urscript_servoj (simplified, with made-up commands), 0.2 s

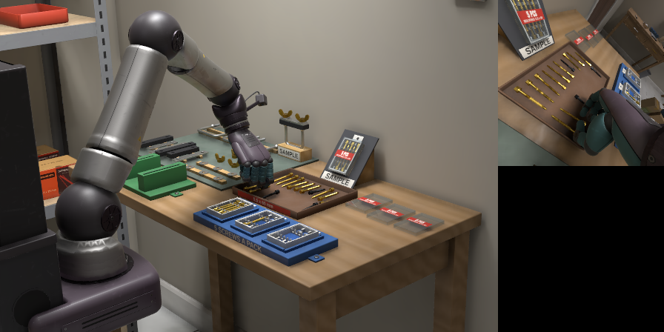R joints -16 38 12 82 -33 75 126, 554 138 18, -1 17 -99, 6 -98 -17, 1, tips 17 35 106, 18 59 108, 7 43 74, -10 40 66, -21 39 60. Torso joints 482. Base. Camera -537 -1192 653, 60 74 -32, 77 -64 -4
servoj([-0.2855, 0.6667, 0.2054, 1.4272, -0.5818, 1.3099, 2.1999])
rq_move(253)
set_thumb([0.017, 0.035, 0.106])
set_index([0.018, 0.059, 0.108])
set_middle([0.007, 0.043, 0.074])
set_ring([-0.010, 0.040, 0.066])
set_little([-0.021, 0.039, 0.060])
set_torso([0.482])
set_base([0.000, 0.000, 0.0000])

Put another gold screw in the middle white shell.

servoj([-0.2859, 0.6942, 0.1990, 1.4177, -0.5878, 1.2904, 2.2041])
set_thumb([0.017, 0.036, 0.106])
set_middle([0.006, 0.043, 0.073])
set_ring([-0.010, 0.040, 0.065])
set_little([-0.022, 0.039, 0.059])
